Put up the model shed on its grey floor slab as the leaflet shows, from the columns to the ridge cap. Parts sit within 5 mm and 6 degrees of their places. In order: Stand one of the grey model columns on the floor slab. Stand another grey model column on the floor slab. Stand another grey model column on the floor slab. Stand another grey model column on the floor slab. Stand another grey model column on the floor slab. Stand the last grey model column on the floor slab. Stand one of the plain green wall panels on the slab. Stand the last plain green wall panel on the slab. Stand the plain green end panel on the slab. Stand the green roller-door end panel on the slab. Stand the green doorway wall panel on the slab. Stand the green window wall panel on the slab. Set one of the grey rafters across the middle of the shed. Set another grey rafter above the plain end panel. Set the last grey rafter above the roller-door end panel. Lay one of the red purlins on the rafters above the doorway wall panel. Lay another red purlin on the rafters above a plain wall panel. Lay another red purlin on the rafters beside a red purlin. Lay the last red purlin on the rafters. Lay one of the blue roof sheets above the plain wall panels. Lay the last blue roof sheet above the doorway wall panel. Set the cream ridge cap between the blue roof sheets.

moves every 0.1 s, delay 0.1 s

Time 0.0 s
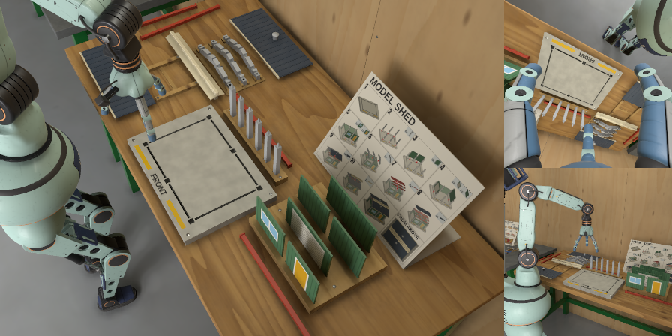C554 R433729455500600500455500589142t500418647i571541647m429541647e355644483

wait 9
R501500501t500501500i499500500m501500500
R506499508500501500500t500512500i490494500m510494500
R512500516500503500500
R520506525500508500500t500510499i491495499m509495499
R526514531500514500500t500507499i491495499m509495499
R530518536500517500500t500506500i490495500m510495500
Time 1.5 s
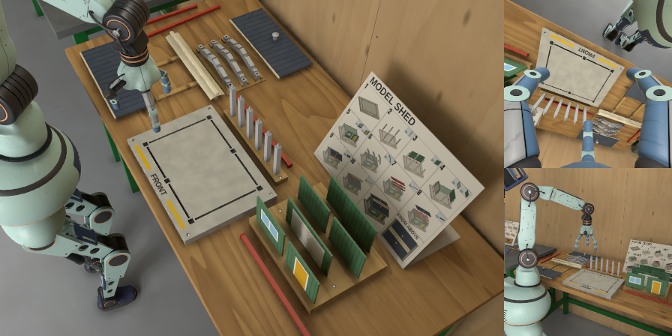C554 R438730461500600500460500592123t500430647i560535647m440535647e358644482

R530520537501518500500t500505500i490494500m510494500
R530520537501518499500t500506500i489494500m511494500
R530521538501519499500t500507500i490494500m510494500
R530521537501519499500t500508500i490494500m510494500
R531521538501519499500t500509500i490494500m510494500
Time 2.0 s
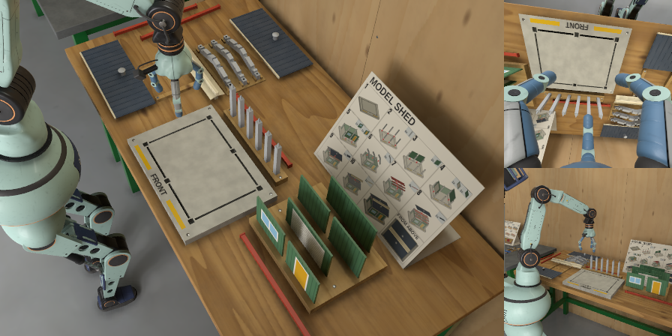C554 R454740481499600500493500600093t500441646i545526647m455526647e373647482

R531521538501519499500t500509500i490494500m510494500
R530520537501518500500t500509500i490494500m510494500
R530520537500518500500t500512500i490494500m510494500
R531521537500519499500t500512500i489494500m511494500
R530522536501518499500t500512500i494497500m506497500
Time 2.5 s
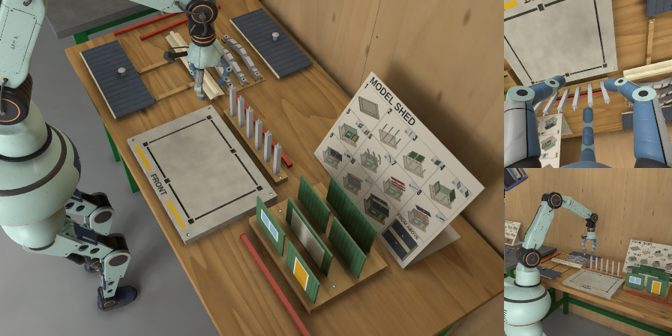C554 R470751502499600500528501596060t500456647i530517647m470517647e392656488

R528522534501516499500t500512500i495497500m505497500
R523521528501511499500t500512500i497498500m503498500
R517518521501506499500t500505499i491494497m509494497
R510515511t500504500i499499500m501499500
R504511504t500507498i492495497m508495497
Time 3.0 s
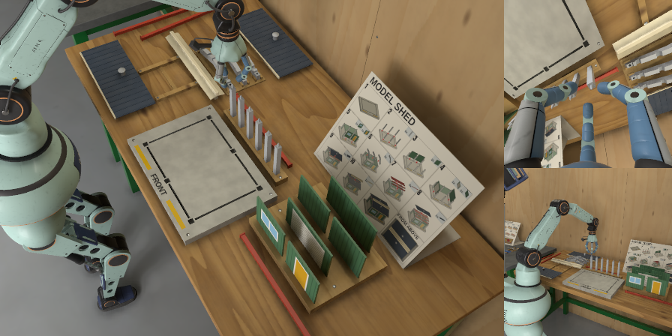C554 R483762518499600500550500587033t500474646i520512646m480512646e406667496

R501506501t500515495i484491492m516491492
Rt500500501i503502501m497502501
hold
hold
hold
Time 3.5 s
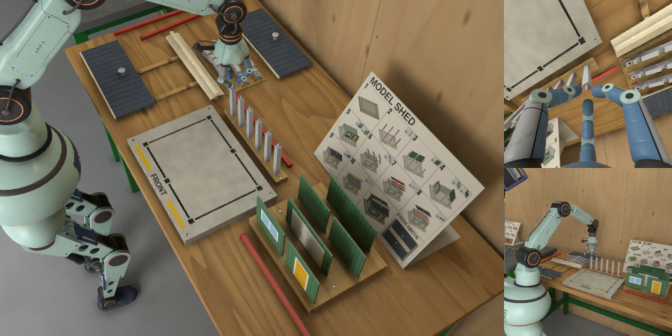C554 R485765519500600501550499587023t500479646i516509645m484509645e408669497

Rt500499500
hold
hold
R500506500
R500513499
R501523499
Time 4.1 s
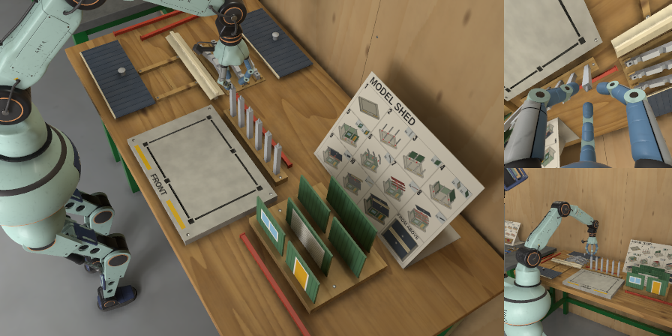C554 R484767519500600501550499587032t500476647i521512646m479512646e408669497

R501531500
R501535500
R500533500
R499525500
R499517500
